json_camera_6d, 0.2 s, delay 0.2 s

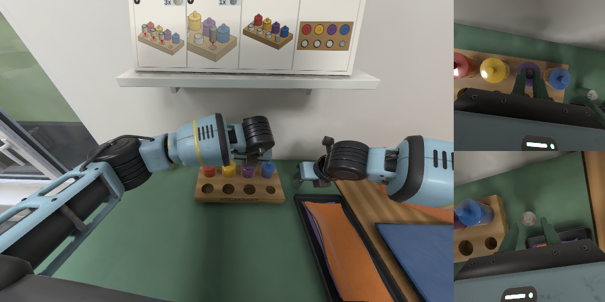R 273 93 534, 1 34 94, 100 2 -2, 46. L 83 35 558, 5 35 94, 100 6 -7, 15. Base. Head 8 42. Camera 507, 0 -74 -67
{"right": {"position": [0.273, 0.093, 0.534], "rotation": [0.022, -0.939, 0.344, 1.000, 0.017, -0.019], "gripper": 0.046}, "left": {"position": [0.083, 0.035, 0.558], "rotation": [0.086, -0.934, 0.346, 0.995, 0.064, -0.073], "gripper": 0.015}, "base": [0.000, 0.000, 0.000], "head": [0.140, 0.733]}

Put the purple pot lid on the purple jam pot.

{"right": {"position": [0.273, 0.093, 0.534], "rotation": [0.023, -0.938, 0.345, 1.000, 0.016, -0.020], "gripper": 0.046}, "left": {"position": [0.083, 0.041, 0.564], "rotation": [0.086, -0.934, 0.346, 0.995, 0.064, -0.073], "gripper": 0.011}, "base": [0.000, 0.000, 0.000], "head": [0.141, 0.734]}
